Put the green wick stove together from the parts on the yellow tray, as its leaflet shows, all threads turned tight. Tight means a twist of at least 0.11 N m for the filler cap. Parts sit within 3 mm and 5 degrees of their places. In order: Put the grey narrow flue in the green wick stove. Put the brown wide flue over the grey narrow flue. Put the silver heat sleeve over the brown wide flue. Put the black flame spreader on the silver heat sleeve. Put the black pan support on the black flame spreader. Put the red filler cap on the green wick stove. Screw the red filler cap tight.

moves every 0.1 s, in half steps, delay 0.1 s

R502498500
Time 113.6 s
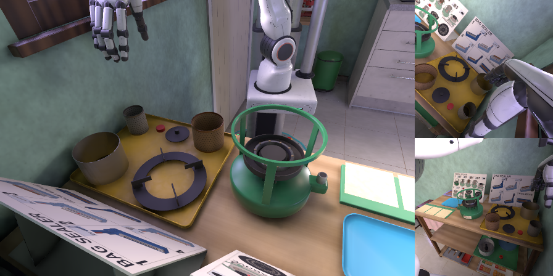C541 R442555425500600500482500402136t521485675i530648677m506649678r482650673l460647646e540507489

B505503500
B516510500
B528518500
B536523500
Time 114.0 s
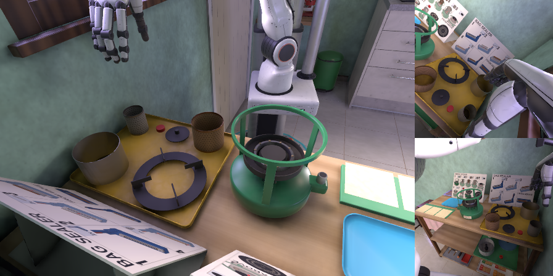C541 R443555421500600499482499402136t521484675i530648677m506649678r482650673l460647646e541507486

B535523500
B526517500
B513508500
hold
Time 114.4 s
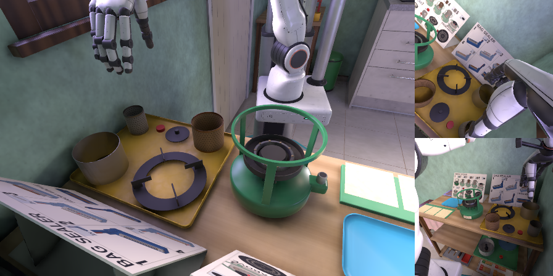C541 R450555405500600500482500402136t521484675i530648677m506649678r482650673l460647646e547507471

hold
hold
hold
hold
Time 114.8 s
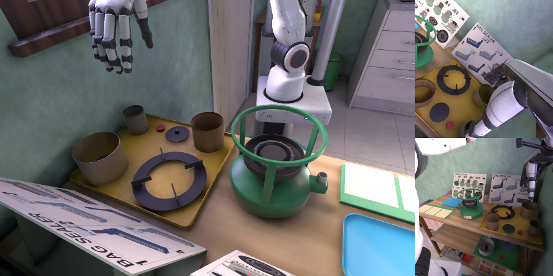C541 R449555406500600500482500402136t521484675i530648677m506649678r482650673l460647646e548507470

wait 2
Ri499500500m500493500r500499500
Ri496500500m500459494r500474501l501492504
Ri493500500m501424465r501432485l504456509
Ri493500499m503427439r503412443l509416484
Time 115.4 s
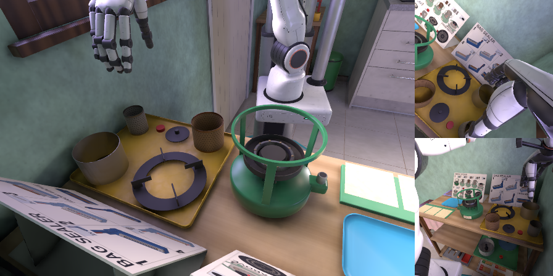C541 R450555406500600500482500402136t521485675i529648677m506636678r482643673l460645647e548507470

Rm504458438r503440428l509419443
Rm503488462r502476445l506458435
Rm500498487l501494460
Rm500499496r501499496l500502485
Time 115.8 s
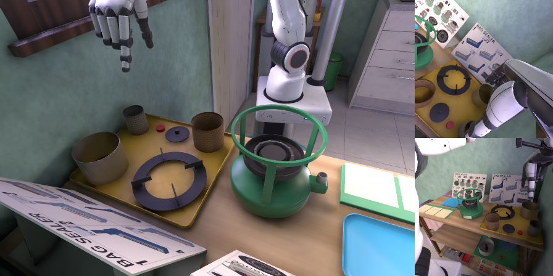C541 R450555406500600500482500402098t521484675i522644678m509563609r485557604l470553601e548507470

R502500500500502500500t500502500i500499500r501501493l501500494
R495510503500520500500t500507501i500494500
R490520508500542500500t500512501i500491500
R488526510500552500500t500516501i500492499
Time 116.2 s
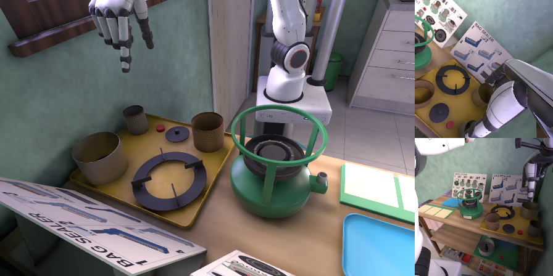C541 R449556406500600500476500403092t522487676i522639679m509562606r486557595l470555585e549506470

R488526510500556502500t500513500i500491499
R486526507501558504500t500513500i500489500
R488526510501558504500t500507500i500495500
R488526508500556502500t500510500i500492500m500500498r500500499l500500498
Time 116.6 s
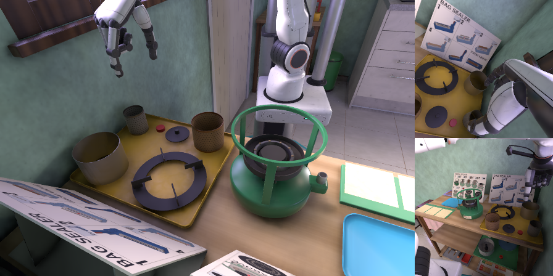C541 R446562408501600500438501421068t522505676i522627678m509562606r486557594l470555585e558504472

R486526509500556502500t500501500i500499500m500500499r499500500l500500499
R486528507501558504500t500501500m500500501
R486526507503558505500t500514500i500486500m500500499r500501498l500501499
R486526507502556502500t500501500i500499500m500500501r500500501l500500501
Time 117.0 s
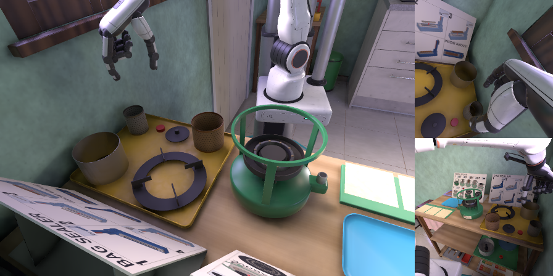C541 R442568410501600499411501454060t522511677i522622678m509562605r486557593l470555584e563503473

R486528509502556502500t500508500i500493500m500500499r500500499l501500500
R486530509504558503500t500494500i500506500m500500501r500500501l501500501
R486528507504556501500t500497500
R484526507502556500500r500500501
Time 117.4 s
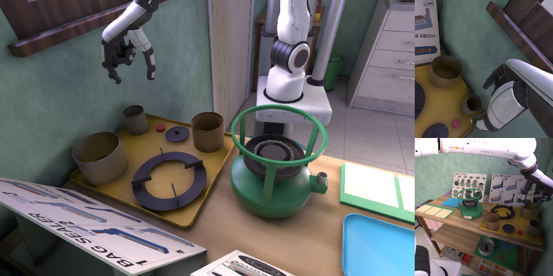C541 R439575412500600499400500495050t522518677i522616678m509562605r486557593l470555584e561504470

R484528507502556500500
R486530509504558501500
R486528507504556501500
R486528507502556500500
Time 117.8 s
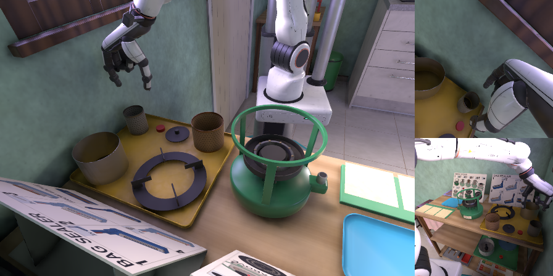C541 R436581414500600499407501538056t522514677i522619678m509562605r486557594l470556584e554506464

R486530507502558500500
R488532508502556498500
R488532508502556498500
R488532508502558498500
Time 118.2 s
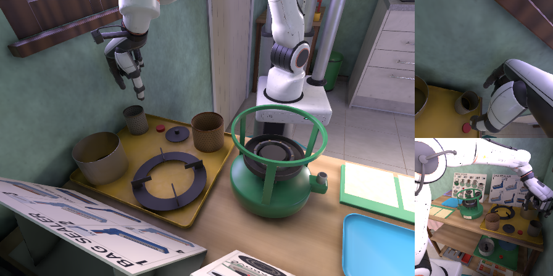C541 R432588415500600499435501576056t522514677i522619678m509562605r486557594l470556584e540513453

R490532508502554498500
R491536506502540500500
R492536507502524500500
R497524505500510498500
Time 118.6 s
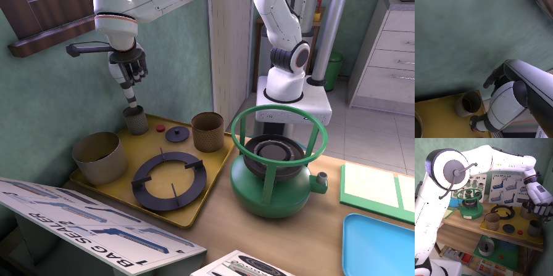C541 R430594417499600500463500593056t522514677i522619678m509562605r486557594l470556584e531520447

hold
hold
hold
hold
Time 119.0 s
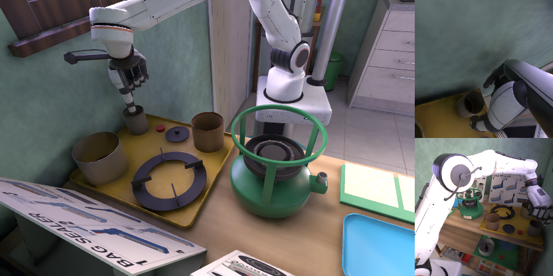C541 R429598417500600500467500594056t522514677i522619678m509562605r486557594l470556584e529522446

hold
hold
R504496501
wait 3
R497516504
R493536505500500502500
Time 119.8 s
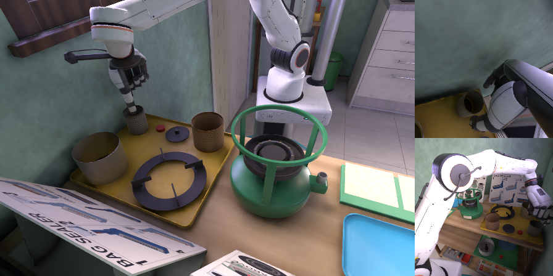C541 R430597417500600500467500594056t522514677i522619678m509562605r486557594l470556584e529522446

R495544503
R500540502
R502536502
R502530500
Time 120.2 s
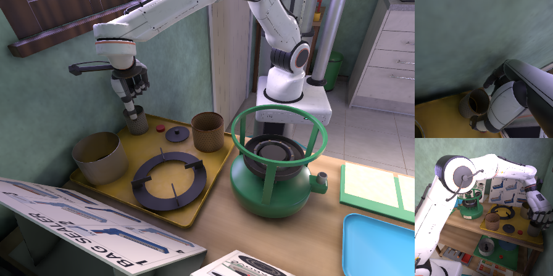C541 R428606417500600500467500594056t522514677i522619678m509562605r486557594l470556584e528523446

R502518500
hold
hold
hold
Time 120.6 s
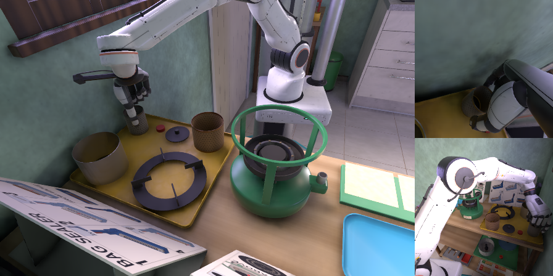C541 R428611417500600500467500594056t522514677i522619678m509562605r486557594l470556584e527524445

Rt500506500i500496500
hold
Ri500496500
Rt500504500i500495500
Rt500504500
Ri500495500
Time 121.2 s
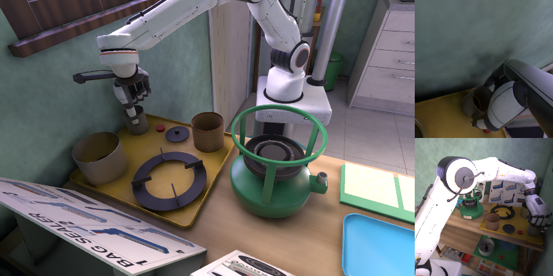C541 R428611417500600500467500594046t522520677i522613678m509562605r486557594l470556584e527524445

Rt500504500i499500500
Rt500503500i500496500
Rt500508499i501491499m500500496r500501496l500500497
Rt500513498i501484498r500500496l501500496
R504484501t500514498i501485498m500500495r500500496
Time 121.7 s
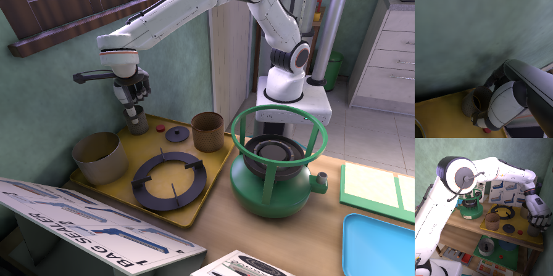C541 R428611417500600500467500594043t522522677i521612678m509562605r486557593l470556584e527524445

R506460499t501516498i501483498m500500495r500500496l501501496
R518430492500496500500r500500496
R535406479500488500500m500500496r500501496l501501497
R556398467500482500500m500500496r500501496l500501497
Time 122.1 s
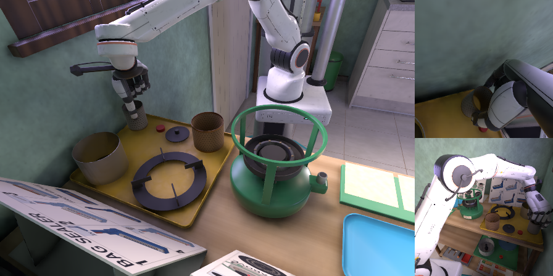C541 R430603417500600500466500594042t522523677i521610678m509562598r486557587l470557579e529522446

R572404458500480500500
R584412450500480498500m500500496r499501496l500501497
R590420443502480498500i502484498m500500496r499501496l500501497
R594426442500480498500
